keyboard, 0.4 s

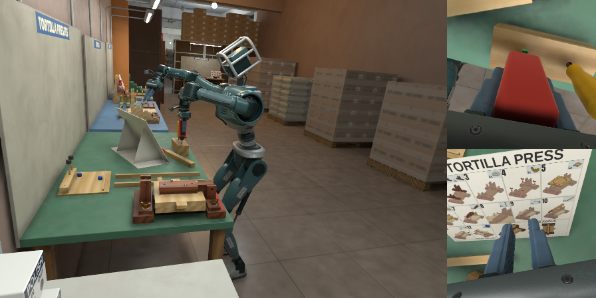R -459 250 1808, -38 82 -42, -74 0 67, 18. L -224 424 1776, 0 100 1, -36 -1 93, 42. Base. Camera 1387, 2 29 96, 100 -8 0

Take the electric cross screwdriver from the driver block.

L> r16 x10
